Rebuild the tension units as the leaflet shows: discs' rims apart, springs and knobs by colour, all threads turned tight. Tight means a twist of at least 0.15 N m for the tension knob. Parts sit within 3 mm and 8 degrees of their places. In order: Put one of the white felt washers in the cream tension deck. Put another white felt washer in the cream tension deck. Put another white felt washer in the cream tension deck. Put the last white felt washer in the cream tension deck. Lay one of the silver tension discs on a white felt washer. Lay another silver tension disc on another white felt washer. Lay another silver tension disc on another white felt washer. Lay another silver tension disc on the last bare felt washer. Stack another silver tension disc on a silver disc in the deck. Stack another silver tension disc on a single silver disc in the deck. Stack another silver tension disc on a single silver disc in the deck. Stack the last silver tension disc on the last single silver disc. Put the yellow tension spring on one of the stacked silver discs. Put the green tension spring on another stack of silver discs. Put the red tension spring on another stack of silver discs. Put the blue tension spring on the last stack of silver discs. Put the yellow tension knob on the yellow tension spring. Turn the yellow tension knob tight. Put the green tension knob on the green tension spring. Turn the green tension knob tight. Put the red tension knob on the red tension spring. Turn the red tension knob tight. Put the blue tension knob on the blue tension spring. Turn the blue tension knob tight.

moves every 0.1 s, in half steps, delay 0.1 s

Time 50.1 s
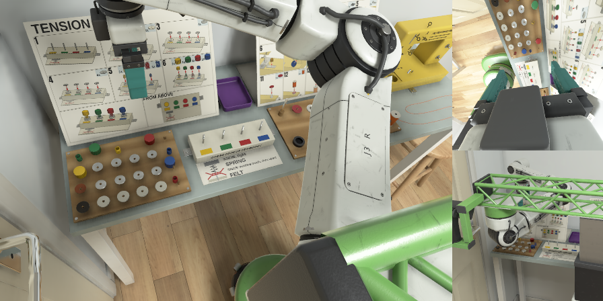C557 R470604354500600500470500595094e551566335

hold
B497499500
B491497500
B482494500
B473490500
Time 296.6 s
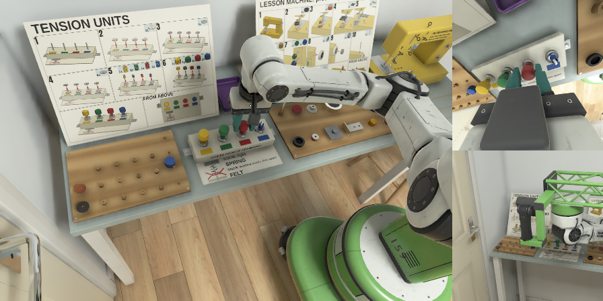C557 R530665376500600500593500538032e615619374

R500498500500380500500e510464511
R501500498499380502500
R500500500499380502500
R500500500500380500500e503466509
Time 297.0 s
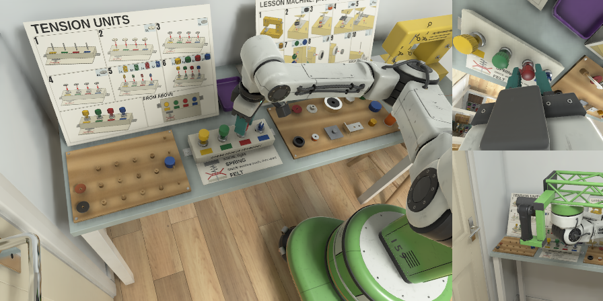C557 R530664376500600500529500596032e616613376

R500498500500380500500
R500498500500380500500
R500500500500380500500e503470507
R500500500500380500500
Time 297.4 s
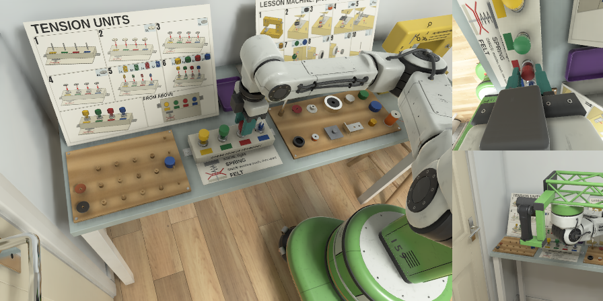C557 R530664376500600500443500582032e616605377

R500498500500380500500
R500500500501380503500e502472504
R500500500499380502500
R500498500500380500500
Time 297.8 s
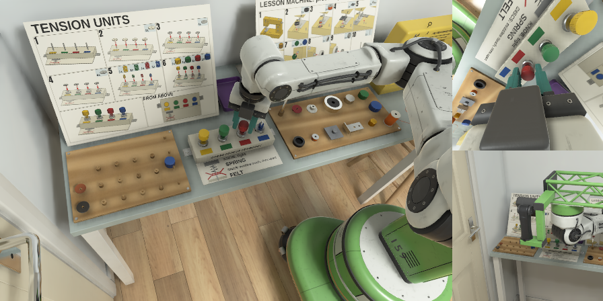C557 R530664376500600500400500507032e616599379

R501498498500380500500
R501500498500380500500e498474503
R500500500500380500500
R499500502499380502500
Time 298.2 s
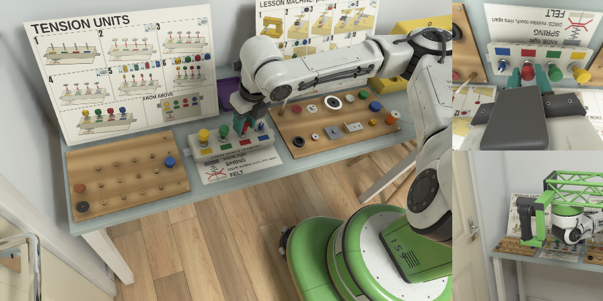C557 R530664376501600500432501427032e615594379

R500500500499380502500
R500498500502398501493e499478502
R500498500500444500500
hold
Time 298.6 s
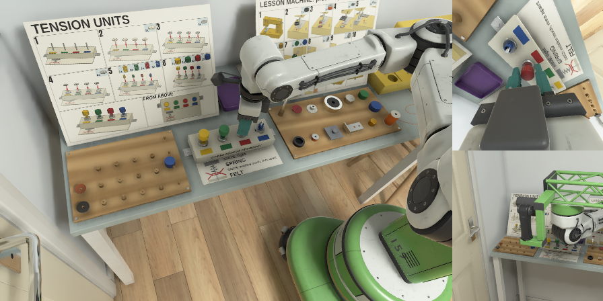C557 R530664376500600500494500400031e615591380

hold
R501500498500500500493
hold
R501500498500518500500
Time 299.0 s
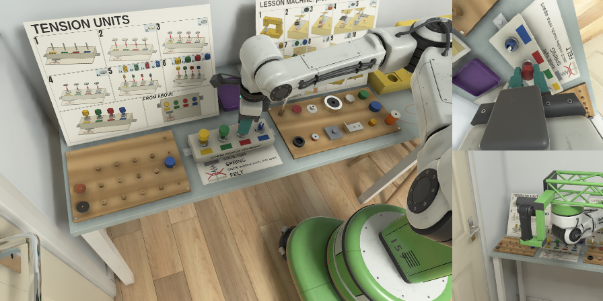C557 R530664376500600500495500400025e615591380

R501500498500564500500
R501500498500604500500
R501500498500620500500
R501500498500620500500e507520497
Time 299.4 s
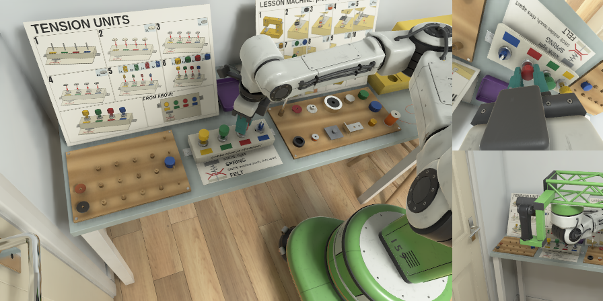C557 R530664376500600500436500423025e616595379

R501500498500620500500
R501500498500622500500
R501500498500622500500
R501500498500620500500
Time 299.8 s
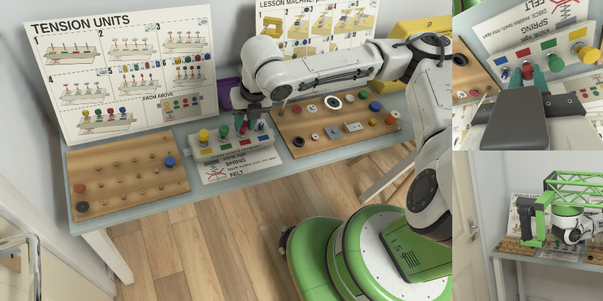C557 R530664376500600500400500501025e617600378

R501500498498620499500e498522496
R501500498498622499500
R498500499498622499500
R498500499498620499500
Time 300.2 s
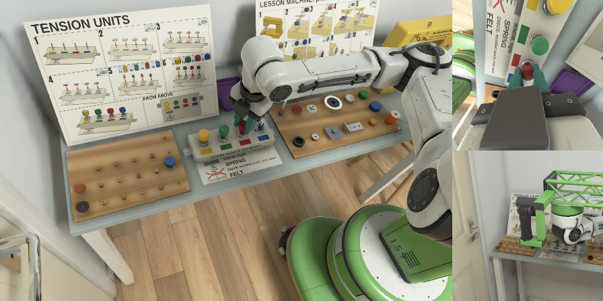C557 R530665376500600500439500579025e617605377

R498500499500620500500e501522496
R498500499500620500500
R498500499500620500500
R498500499500620500500
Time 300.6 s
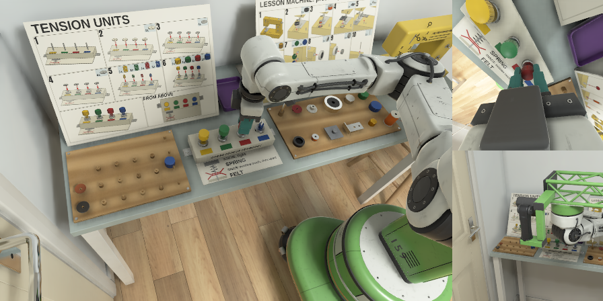C557 R531665376500600500523500597025e616611376

R500500500500620500500
R500500500500616500500e499510497
R500500500500608500500e502488504
R500500500500600500500
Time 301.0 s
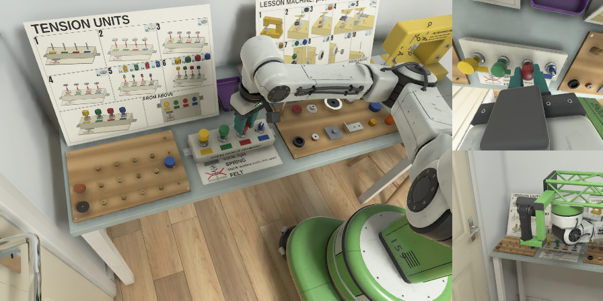C557 R530665376500600500588500547025e616614375

R500500500500592500500e501490503
R499500502500584500500e501480506
R499500502500576500500
R500500500500572500500
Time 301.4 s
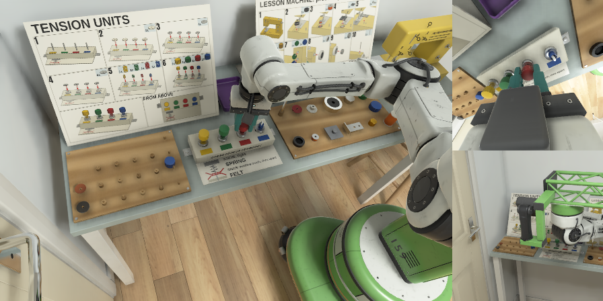C557 R530665376501600500599500487026e616613376

R500500500500568500500e501516496
R500500500500564500500
R500500500500560500504
R500500500500548500500
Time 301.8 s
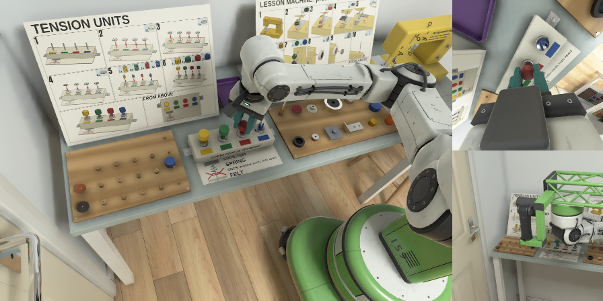C557 R530665376500600500583500444026e616617374

R500500500500526500500
hold
R502500501500502500504
hold
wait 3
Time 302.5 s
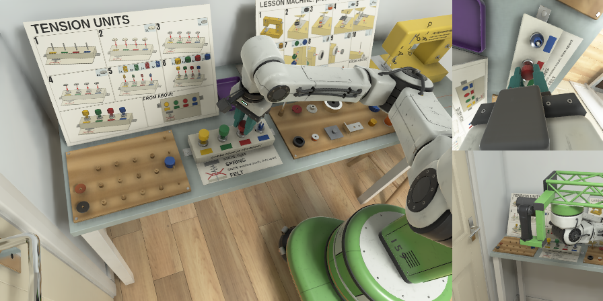C557 R530665376500600500576500435025e616618374

hold
hold
R502500501501500498510
R502500501501500498509
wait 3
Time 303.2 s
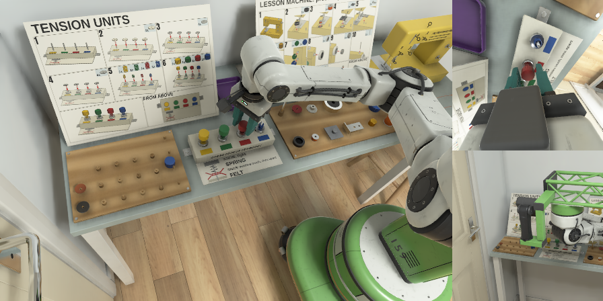C557 R531665376500600500576500435034e616618374

hold
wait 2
R500484500e503468509
R497470498500496500500e501444517
R482464491500486500500e487446520
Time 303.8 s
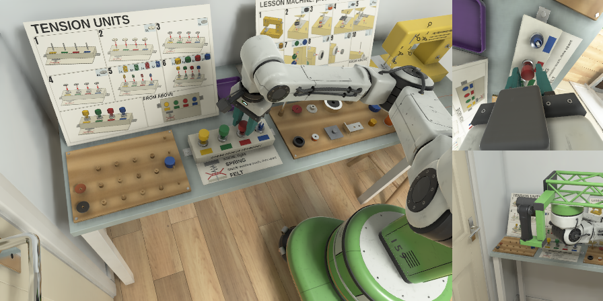C557 R530662376500600500576500435034e616612376

R463468480500472500500
R440480468500450500500
R420496457499434502500
R407504451499426502500
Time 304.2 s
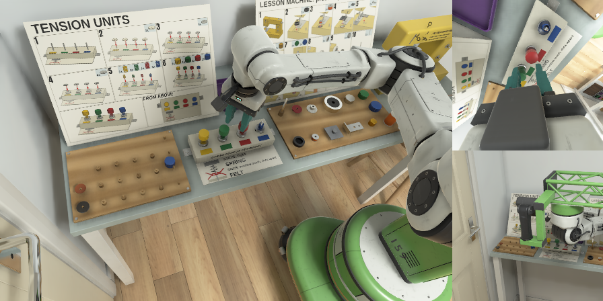C557 R521657371500600500591500459034e603607380

R406504450500424500500e395486510
R406502450500422500500e394482505
R407504451500424500500e398486498
R409512453499426502500e406496491
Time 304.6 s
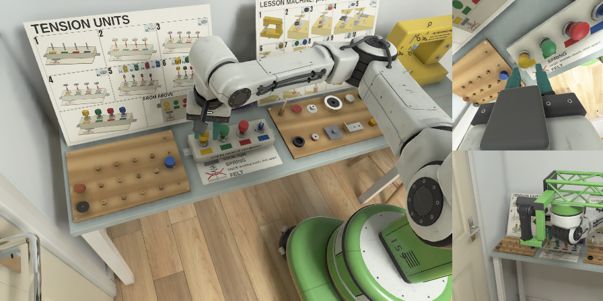C557 R500658360501600500599499515034e580604381

R419524456499432502500e412500485
R440542468501452503500
R464552481502470501500
R484544492500486500500
